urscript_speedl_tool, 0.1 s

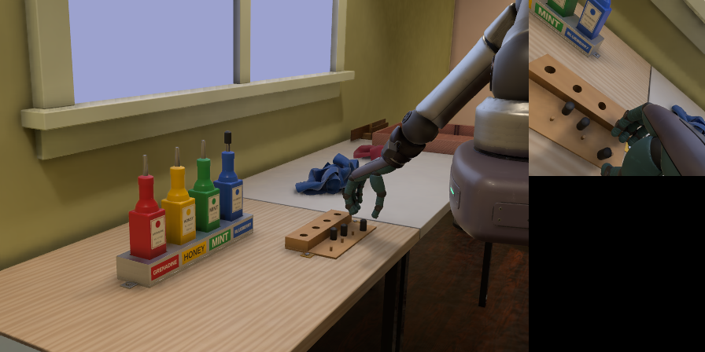R 236 405 1331, 0 100 0, -84 0 54, 38, tips 15 20 124, 21 73 125, 4 73 125, -13 74 122, -27 76 110. Base. Camera 458, 0 24 97, 100 -1 0

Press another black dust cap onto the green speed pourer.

speedl(in_tool([0.001, 0.003, 0.033, 0.00, 0.00, 0.00]), a=5)
rq_move(158)
set_thumb([0.000, 0.027, 0.002])
set_index([0.000, -0.020, 0.000])
set_middle([0.000, -0.025, 0.000])
set_ring([0.000, -0.023, 0.002])
set_little([0.000, -0.021, 0.000])
set_base([0.000, 0.000, 0.00])
